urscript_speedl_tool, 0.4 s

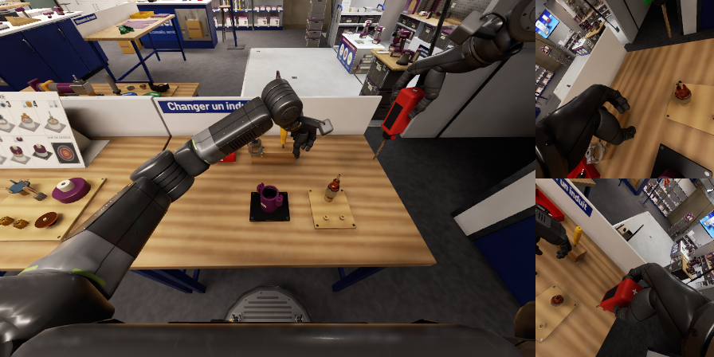R 335 225 412, 0 100 0, -22 0 98, 36, tips 16 20 124, 24 71 125, 6 71 125, -10 43 56, -22 41 51. L 108 383 433, 0 100 0, -65 0 -76, 34, tips 15 -22 124, 23 -71 125, 6 -71 126, -10 -40 66, -22 -39 60. Base. Head 0 50. Camera 573, 0 77 64, 100 0 0

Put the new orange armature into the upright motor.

speedl(in_tool([0.000, 0.000, 0.000, 0.00, 0.00, 0.00]), a=5) # right
rq_move(199) # right
set_thumb([0.000, 0.000, 0.000]) # right
set_index([0.000, 0.000, 0.000]) # right
set_middle([0.000, 0.000, 0.000]) # right
set_ring([0.000, 0.000, 0.000]) # right
set_little([0.000, 0.000, 0.000]) # right
speedl(in_tool([0.224, -0.049, 0.010, -0.01, -0.01, 0.26]), a=5) # left
rq_move(165) # left
set_thumb([0.000, 0.000, 0.000]) # left
set_index([0.000, 0.000, 0.000]) # left
set_middle([0.000, 0.000, 0.000]) # left
set_ring([0.000, 0.000, 0.000]) # left
set_little([0.000, 0.000, 0.000]) # left
set_base([0.000, 0.000, 0.000])
set_head([0.00, 0.00])
